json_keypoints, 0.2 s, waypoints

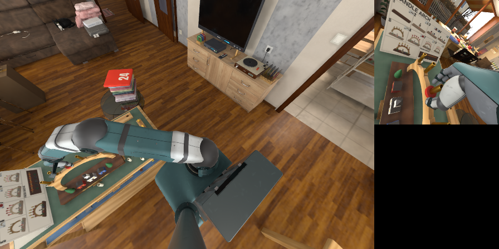R 531 557 996, -1 -1 -100, 66 75 -2, 38, tips 15 21 124, 24 73 126, 6 73 126. Base. Camera -8 132 1711, 38 -31 -87, -63 -77 0
{"arm": {"points": [532.2, 558.9, 1116.3, 511.5, 535.8, 996.8, 549.7, 578.9, 995.7], "thumb": [15.0, 20.7, 124.2], "index": [23.7, 73.5, 125.7], "middle": [6.3, 73.3, 125.5]}, "base": [0.0, 0.0, 0.000]}

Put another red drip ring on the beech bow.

{"arm": {"points": [532.2, 559.0, 1151.0, 511.1, 535.6, 1031.6, 550.1, 579.7, 1030.6], "thumb": [15.0, 19.9, 125.0], "index": [23.8, 74.2, 125.8], "middle": [6.2, 73.7, 125.5]}}
